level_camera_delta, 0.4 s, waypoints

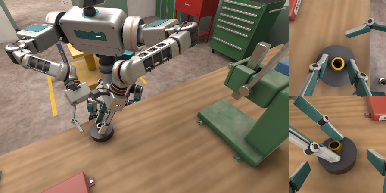R -222 538 418, 54 60 -60, -74 -1 -67, 127. L -194 525 394, -47 85 -23, -44 0 90, 46. Camera 1441, -1 68 73, 100 1 0

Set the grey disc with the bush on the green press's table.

R440475565501500499500 L500495500500499501553
